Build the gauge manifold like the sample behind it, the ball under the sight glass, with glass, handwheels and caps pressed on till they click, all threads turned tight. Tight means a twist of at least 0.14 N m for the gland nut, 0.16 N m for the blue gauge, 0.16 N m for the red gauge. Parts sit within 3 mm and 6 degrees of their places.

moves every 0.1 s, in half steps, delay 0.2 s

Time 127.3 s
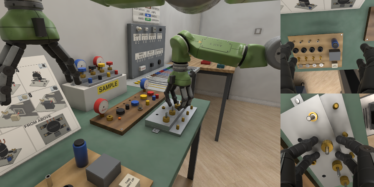C520 R541572409501600500567499426034t518475646i518525647m482525647r482476646e610514375 L447527336500600500560500580126t518574647i518426647m482426647r482574647e517481309

R504498498500382500500
R506498496502382500500
R510498493502382500500
R517500487500386500500
R517500489500402500500
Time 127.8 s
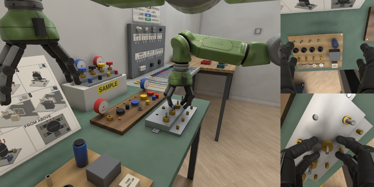C520 R542572409500600500598500520034t518475646i518525647m482525647r482476646e611512374 L447527336500600500560500580126t518574647i518426647m482426647r482574647e517481309

R516500493500422500500t500502500i500496499m500497500r500502500
R512500497500454500500t500508500i500491499m500492500r500508500
Rt500511500i500488500m500488500r500511500
R502500500t500506500i500495500m500495500r500505500
Rt500507497i500490496m500490496r500509496
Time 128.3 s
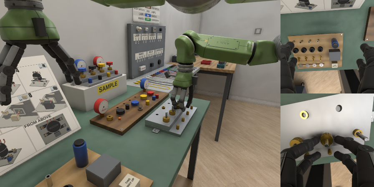C520 R546573407500600500564500577024t518480647i518520646m482520647r482480646e615510373 L447527336500600500560500580126t518574647i518426647m482426647r482574647e517481309

Rt500517491i500475487m500478488r500522488
Rt500526486i500463478m500468480r500532480
Rm500476484r500524485
Rt500527487i500463479m500476486r500524487
R502498500500504500500r500523487
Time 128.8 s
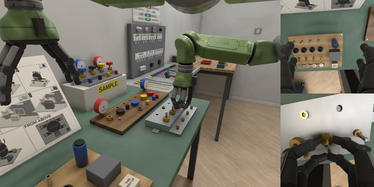C520 R546573407500600500564500577018t518482646i518517645m482505641r482495640e615510373 L447527336500600500560500580126t518574647i518426647m482426647r482574647e517481309

R498500498500528502500
R494500494500556502500
R490500493500586500500
R486500493500606500500
R484500495500616500500
R484500499500618500500
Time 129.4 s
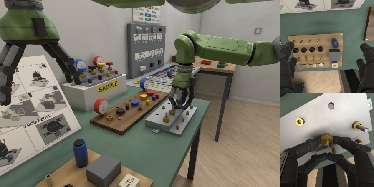C520 R544573406500600500587500550018t518483646i518517646m482505642r482495641e614511373 L447527336500600500560500580126t518574647i518426647m482426647r482574647e517481309

R484500503500620500500
R486500507500620500500
R487500511500618502500
R489500513500618502500
R493500516500618500500
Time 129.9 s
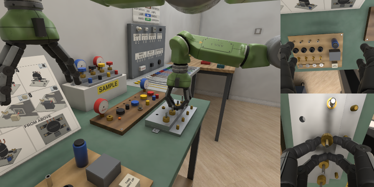C520 R540573406501600500587500451018t518483646i518517646m482505642r482495641e610513375 L447527336500600500560500580126t518574647i518426647m482426647r482574647e517481309

R497500518498618500500
R499500518500618500500
R503500518500618500500
R507500516500618500500
R511500517500618502500
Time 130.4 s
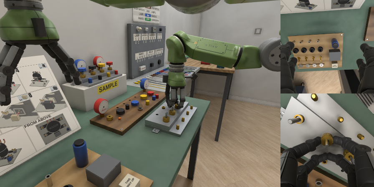C520 R537573409500600500502500400018t518483646i518517646m482505642r482495641e607515376 L446527336500600500560500580126t518574647i518426647m482426647r482574647e517481309

R515500515500618500500
R517500511500618500500
R518500507500618500500
R520500505500618500500t501526487i499462478
R520500501500618500500
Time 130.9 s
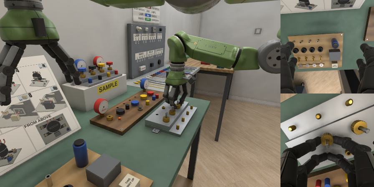C520 R540573413500600500415500448018t518483646i518517646m482505642r482495641e607517377 L447527336500600500560500580126t518574647i518426647m482426647r482574647e517481309

R520500497500614500500
R516500495500598500500
R512500495500578500500
R508500497500546500500
R504500498500518500500
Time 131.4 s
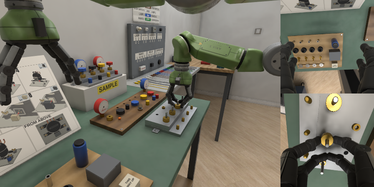C520 R544573414500600500410500543018t519483646i518517646m482505642r482495641e610519375 L447527336500600500560500580126t518574647i518426647m482426647r482574647e517481309

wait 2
Rt500520491i499470485m500481489r500518490
Rt500507497i500489496m500493497r500507497
Rt500499500i500500501m500501500r500499500
Rt500499500i500501500
Rt500499500i500502500m500501500r500499500
Rt500499500m500502500r500498500
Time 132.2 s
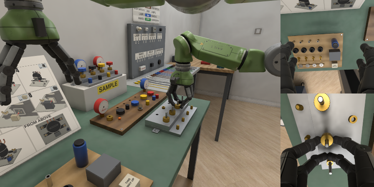C520 R545573413500600500420500560021t519481646i518518647m482506642r482493642e611519375 L447527336500600500560500580126t518574647i518426647m482426647r482574647e517481309

Rt500495500i500505500m500508501r500492501
Rt500493500i500506500m500513503r500488503
Rt500496500i500504500m500513503r500487503
Rt500499500m500510503r500490503
R500498498500496500500m500506502r500494502
R496496496500472500500
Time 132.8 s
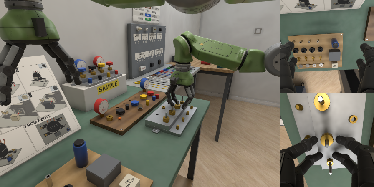C520 R545573413500600500420500560034t519474646i518525646m482520645r482480645e611519375 L447527336500600500560500580126t518574647i518426647m482426647r482574647e517481309

R490496493500444500500m500502500
R489496487500414500500r500499500
R489498485500392500500m500501500r500499500
R495500488500382500500
R496498494500382502500
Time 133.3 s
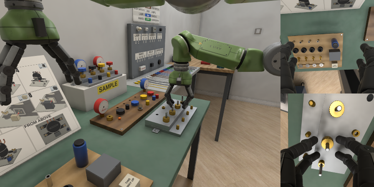C520 R543573411500600500402500519034t519475646i518525646m482524646r482476646e610519375 L447527336500600500560500580126t518574647i518426647m482426647r482574647e517481309

R498498496500382500500
R500498498500382500500
R500500498500380500500
R500500498500380500500
R500498496502380500500
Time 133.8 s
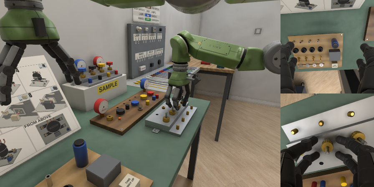C520 R542573410500600499434500425034t519475646i518525646m482525647r482475646e610517375 L447527336500600500560500580126t518574647i518426647m482426647r482574647e517481309

R502498496500380502500
R502500496500382500500
R504500496500382500500
R502498496500380500500
R504498496500380500500
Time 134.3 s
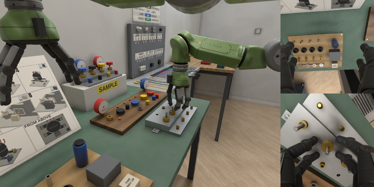C520 R541573409500600500533500406034t519475646i518525646m482525647r482475646e610515375 L447527336500600500560500580126t518574647i518426647m482426647r482574647e517481309

R504500498500382500500
R504500498500382502500
R504498498500380502500
R506498496500380500500
R512498493502380500500
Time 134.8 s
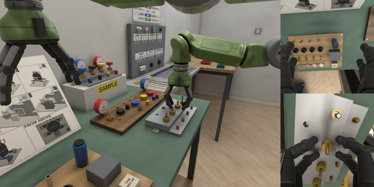C520 R542573409500600500598500482034t519475646i518525646m482525647r482475646e611513375 L447527336500600500560500580126t518574647i518426647m482426647r482574647e517481309

R517500489502384500500
R519500489500400500500
R516498493500422500500t500502500i500498500m500497500r500502500
R512500499500454500500t500507500i500492500m500492500r500508500e508488497 Le498502500
Rt500511500i500488500m500488500r500512500
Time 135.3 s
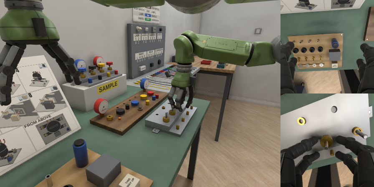C520 R545573407500600500570500571034t519475646i518525646m482525647r482475646e614511373 L447527336500600500560500580126t518574647i518426647m482426647r482574647e517481309

R502502500t500511500i500489500m500490500r500511500
Rt500502499i500497498m500497498r500503498
Rt500511494i500482491m500485492r500514492
Rt500521489i500468482m500473484r500526484
Rt500525487i500464479m500471482r500528483
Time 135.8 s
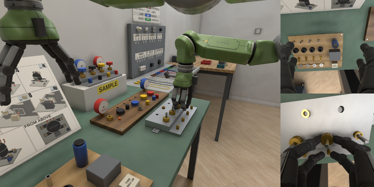C520 R546573407500600500560500580021t519481647i518518647m482513645r482487645e615510373 L447527336500600500560500580126t518574647i518426647m482426647r482574647e517481309

Rt500527487i500463479m500475485r500525486
R502498498500504502500r500524486
R498498496500528502500
R494500494500558500500
R491500491500588500500
R486500493500606500500
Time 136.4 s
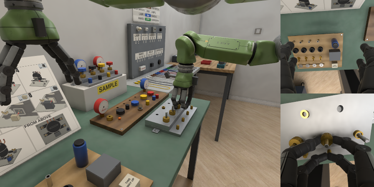C520 R545573407500600500566500576018t519482646i518517645m482505642r482495641e615510372 L447527336500600500560500580126t518574647i518426647m482426647r482574647e517481309

R484500495500618500500
R484500499500620500500
R484500503500620500500
R484498507500620500500
R487500509500618502500
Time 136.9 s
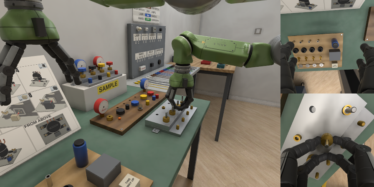C520 R542573405500600500600500494018t518483646i518517645m482505642r482495641e612512374 L447527336500600500560500580126t518574647i518426647m482426647r482574647e517481309

R489500513500618502500
R493500516500620500500
R495500518500620500500
R499500518500620500500
R503500518500620500500
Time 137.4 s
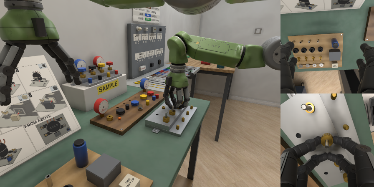C520 R538573408500600500545500411018t518483646i518517646m482505642r482495641e608514376 L447527336500600500560500580126t518574647i518426647m482426647r482574647e517481309

R507500518500620500500
R511500517500618502500
R513500515500620502500
R517500513500620500500
R519500509500620500500
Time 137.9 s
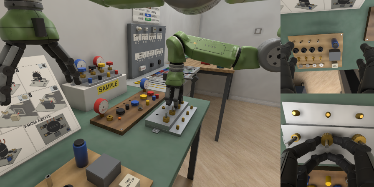C520 R538573412500600500444500417018t518483646i518517646m482505642r482495641e607516377 L446527336500600500560500580126t518574647i518426647m482426647r482574647e517481309

R520500505500618500500
R520500501500618500500
R520500497500616500500
R518500495500600500500
R514500495500578500500
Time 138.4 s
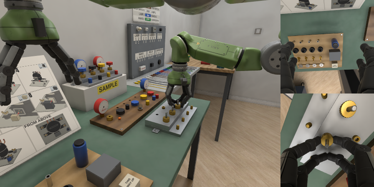C520 R542573414500600500400500507018t519483646i518517646m482505642r482495641e609518376 L447527336500600500560500580126t518574647i518426647m482426647r482574647e517481309

R508500497500546500500
hold
hold
hold
Rt500514495i500479492m500487494r500513494
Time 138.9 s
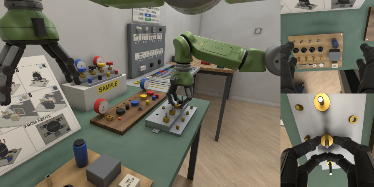C520 R545573413500600500420500560018t519483646i518517646m482505642r482495641e611519375 L447527336500600500560500580126t518574647i518426647m482426647r482574647e517481309

Rt500501500i500499500m500499500r500501500
Rt500499500i500501500m500501500r500499500
Rt500499499i500501499m500501499r500499499
Rt500499499i500501499m500501499r500499499
Rt500498500i500502500m500502500r500498500
Rt500493500i500506500m500512502r500489502
Rt500494501i500506501m500514504r500486504
Rt500497501i500503501m500513504r500487504
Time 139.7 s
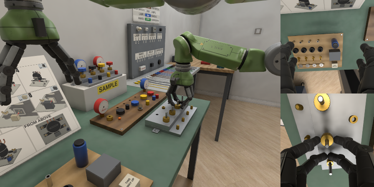C520 R545573413500600500420500560024t519480646i518520646m482508642r482492642e611519375 L447527336500600500560500580126t518574647i518426647m482426647r482574647e517481309

Rm500508502r500492502
R498498498500486500500r500496501
R492496496500458500500r500497501
R489496491500428500500
R489498485500402500500m500501500
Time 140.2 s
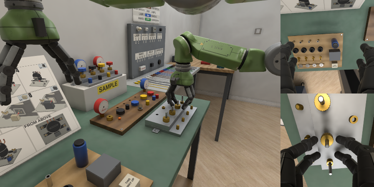C520 R545573413500600500418500557034t519475647i518525647m482523646r482477646e611518375 L447527336500600500560500580126t518574647i518426647m482426647r482574647e517481309

R493500484500388500500
R497500490500380500500
R498500494500380500500
R498500498500382500500
R498498498500382500500
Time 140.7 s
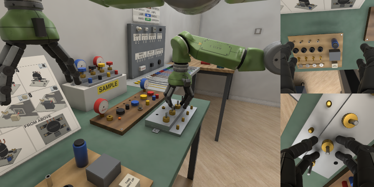C520 R542573410500600500403500477034t519475647i518525647m482525646r482475647e610517375 L447527336500600500560500580126t518574647i518426647m482426647r482574647e517481309

R500500498500380500500
R500498496500380500500
R502498496500380500500
R502498496500382500500
R502500496500382500500
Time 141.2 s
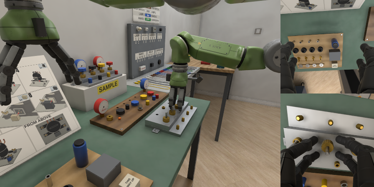C520 R541573410500600500472500404034t519475647i518525647m482525646r482475647e610516375 L447527336500600500560500580126t518574647i518426647m482426647r482574647e517481309

R502498496500380500500
R504500496500380500500
R504500498500380502500
R506500498500380502500
R506498498500380500500
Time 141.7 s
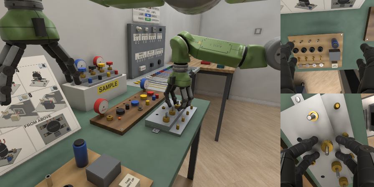C520 R541573409501600500569499428034t519475647i518525647m482525646r482475647e610514375 L447527336500600500560500580126t518574647i518426647m482426647r482574647e517481309

R506498498502380500500
R508500495502382500500
R513498489500382500500
R517498489500390500500
R518500493500408500500
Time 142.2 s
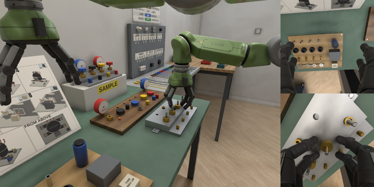C520 R542573409500600500597500525034t519475647i518525647m482525646r482475647e612512374 L447527336500600500560500580126t518574647i518426647m482426647r482574647e517481309

R514500497500438500500t500506500i500494500m500495501r500506500
R508500498500470500500t500511500i500488500m500490501r500512500
R504502498t500512500i500488500m500488500r500512500
Rt500505498i500493497m500493497r500508497
Rt500521489i500469483m500472484r500528484
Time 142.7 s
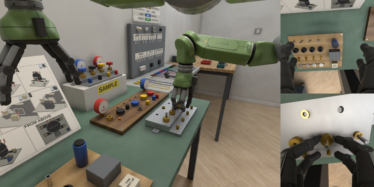C520 R546573407500600500560500580023t519480647i518520647m482521647r482480647e615510373 L447527336500600500560500580126t518574647i518426647m482426647r482574647e517481309

Rt500536476i500451462m500457466r500543465
Rt500542469i500446450m500457460r500542459
Ri500446451m500460463r500540462
Rt500543469i500444450m500458463r500541463
R502498500500516500500
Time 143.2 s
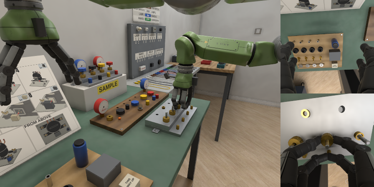C520 R546574407500600500560500580017t519484645i518517646m482505640r482496640e615511373 L446527336500600500560500580126t518574647i518426647m482426647r482574647e517481309

R498498496500544500500
R494498494500576502500
R488498493500602502500
R486498495500618500500
R484498497500624500500
